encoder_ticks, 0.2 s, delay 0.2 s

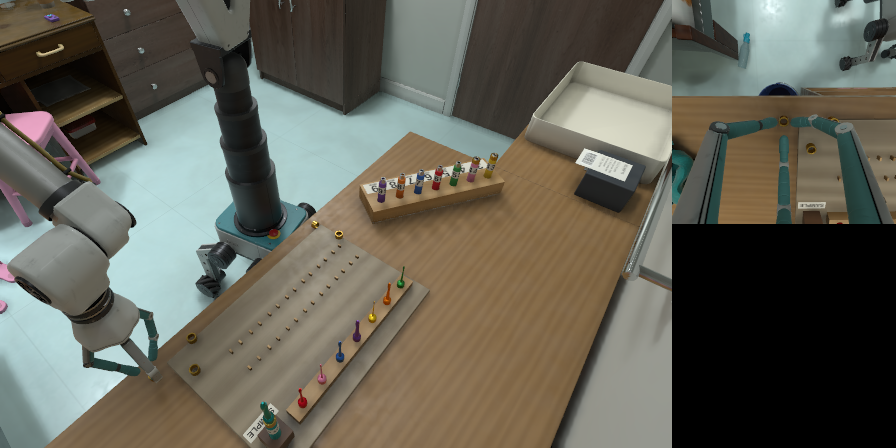R joints 30 101 -69 101 93 -50 -47, 293 -683 43, 0 1 -100, 67 74 1, 24, tips 0 -19 200, 16 9 199, -16 9 199. Torso joints 395. Base. Camera 724 -790 724, -31 60 -74, 89 45 -1
2391,3193,1267,3195,3107,1480,1519,24,0,-19,200,16,9,199,-16,9,199,395,0,0,2048

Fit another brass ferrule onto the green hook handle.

2387,3189,1263,3193,3097,1488,1521,24,0,-18,200,15,9,199,-16,10,199,395,0,0,2048
